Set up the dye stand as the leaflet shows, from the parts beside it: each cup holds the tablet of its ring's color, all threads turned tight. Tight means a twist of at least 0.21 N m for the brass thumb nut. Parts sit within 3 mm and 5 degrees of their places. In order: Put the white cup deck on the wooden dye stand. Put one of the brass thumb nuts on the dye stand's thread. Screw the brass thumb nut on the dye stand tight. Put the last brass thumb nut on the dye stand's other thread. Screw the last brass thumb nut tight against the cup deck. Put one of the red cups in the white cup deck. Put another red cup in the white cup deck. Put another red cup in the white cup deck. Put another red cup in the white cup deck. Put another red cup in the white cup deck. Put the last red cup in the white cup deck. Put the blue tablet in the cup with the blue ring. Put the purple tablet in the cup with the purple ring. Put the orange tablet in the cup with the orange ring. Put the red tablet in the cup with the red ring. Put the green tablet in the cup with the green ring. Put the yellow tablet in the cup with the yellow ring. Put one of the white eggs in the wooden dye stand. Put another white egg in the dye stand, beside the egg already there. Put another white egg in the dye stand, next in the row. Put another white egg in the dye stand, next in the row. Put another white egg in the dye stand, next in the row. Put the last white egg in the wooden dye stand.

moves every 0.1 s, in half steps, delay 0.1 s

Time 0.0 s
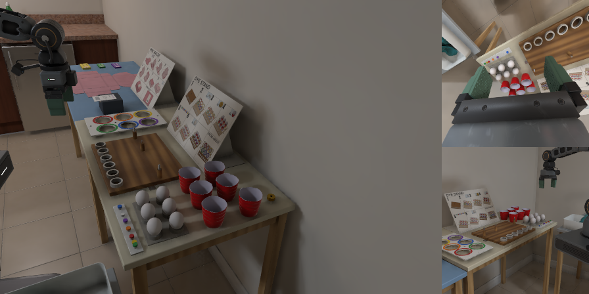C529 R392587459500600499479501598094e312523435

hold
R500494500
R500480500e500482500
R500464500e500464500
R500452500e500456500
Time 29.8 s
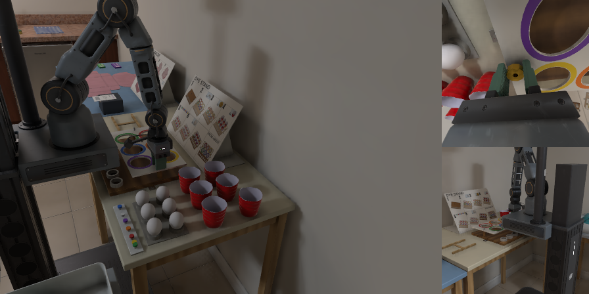C529 R453653491501600500461500592027e429522489

R498500500500596502500
R498500500500598502500
R498500500500596500500
R498500500500596500500
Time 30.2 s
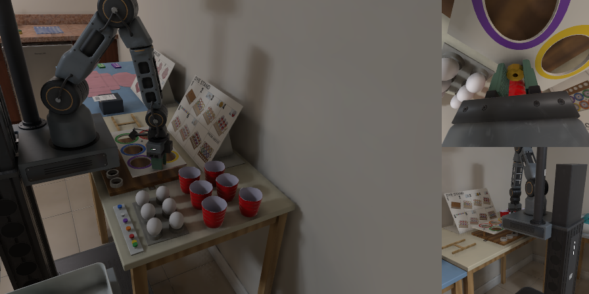C529 R453653491501600500532500595027e429522489

R498500500500598500500
R498500500500598500500
R498500500502596500500
R498500500502596500500
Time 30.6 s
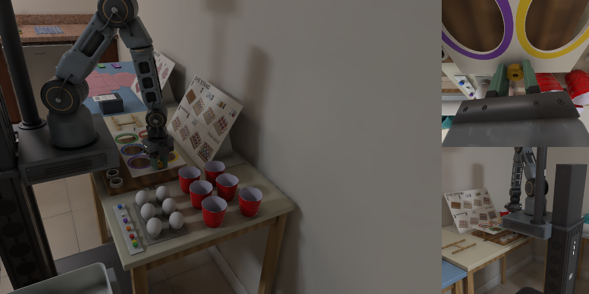C529 R453654491500600500587500549027e429522489

R498500500500598500500
R498500500500596500500
R498500500502596500500
R498500500502598500500
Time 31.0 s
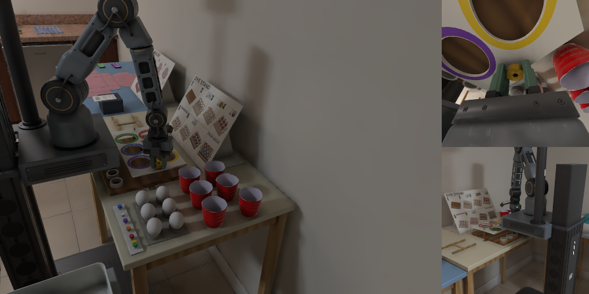C529 R453654491500600500598500478027e429522489

R498500500500596500500
R498500500500596500500
R498500500500598500500
R498500500500590500510
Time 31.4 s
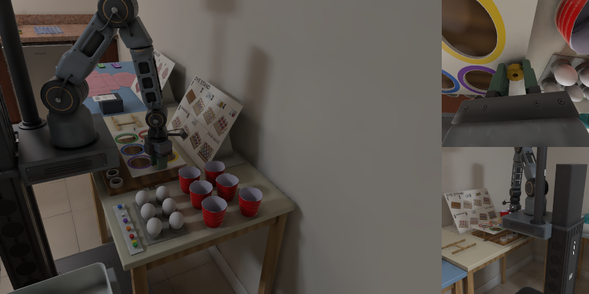C529 R453654491500600500550500413027e429522489

R498500500500556500500
hold
hold
R502500500502492500500
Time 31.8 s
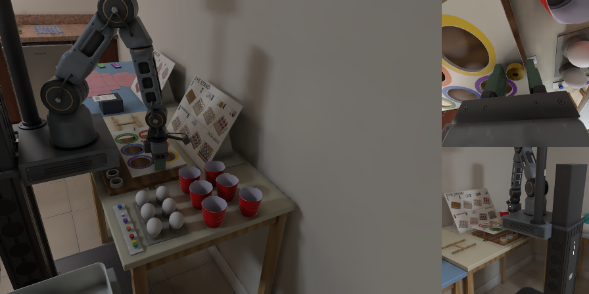C529 R453654491500600500536500407037e429522489

R502500500500456500500
R500500500500418500500
R500500500500400500500
R500500500500398500500
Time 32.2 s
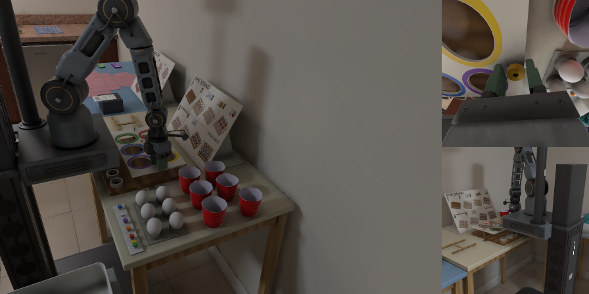C529 R453654491500600500577500437037e429522489

R500500500500398500500
R500500500500396500500
R500500500500396500500
R500500500500398500500
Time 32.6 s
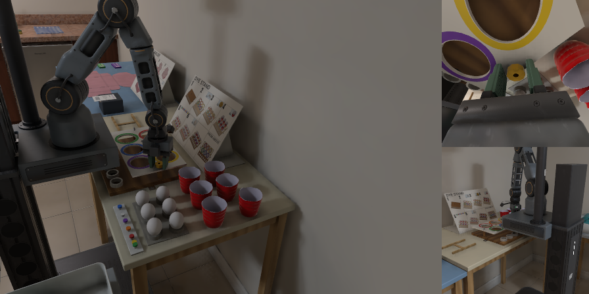C529 R453654491500600500600500510037e429522489

R500500500500398500500
R500500500500396500500
R500498500500396500500
R500498500500398500500
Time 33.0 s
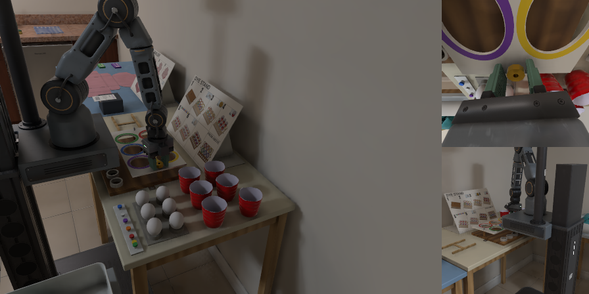C529 R453654491500600500563500578037e429522489

R500500500500398500500
R500500500500396500500
R500500500500396500500
R500500500500398500500
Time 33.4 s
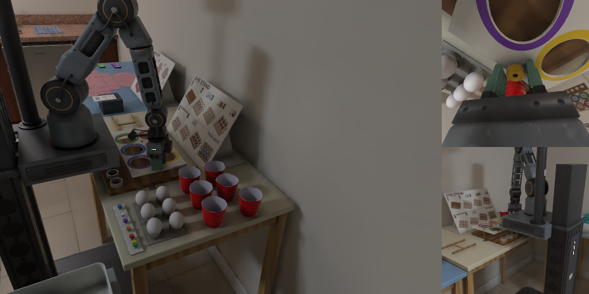C529 R453654491500600500490500599037e429522489

R500500500500398500500
R500500500500396500500
R500500500500396500500
R500500500500396500500
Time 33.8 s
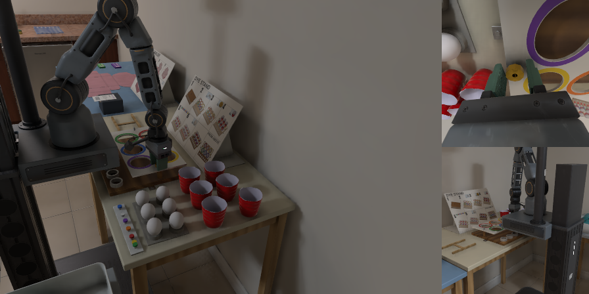C529 R453654491500600500423500563037e429522489

R500500500500398500500
R500500500500398498500
R500500500500396498500
R500500500500396500500
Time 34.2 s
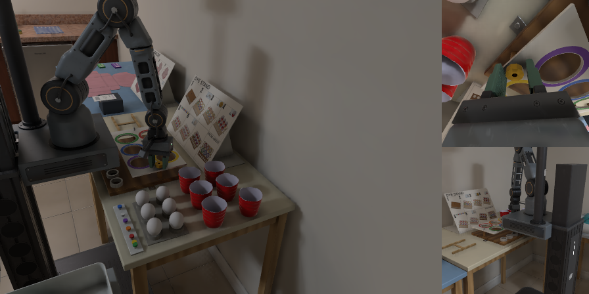C529 R453654491501600500400501490037e429522489

R500500500500398500500
R500500498500398500500
R500500498500396500500
R500500500500404500500
